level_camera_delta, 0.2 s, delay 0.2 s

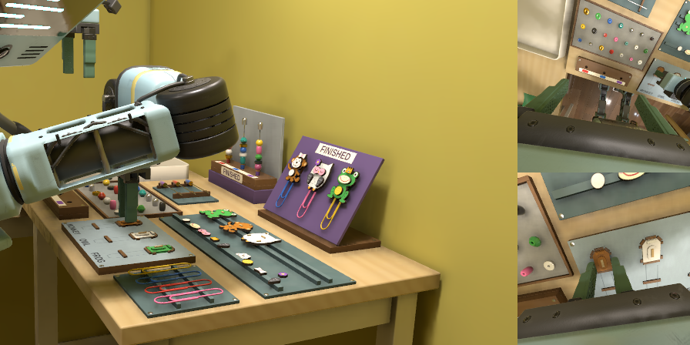R -222 324 1149, 0 100 1, 48 1 -88, 26. L -363 82 1340, 0 100 0, 57 0 -82, 110. Base. Camera 346, 1 20 98, 100 -5 0

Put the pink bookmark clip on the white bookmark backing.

R530491435 L500500500 B500500500
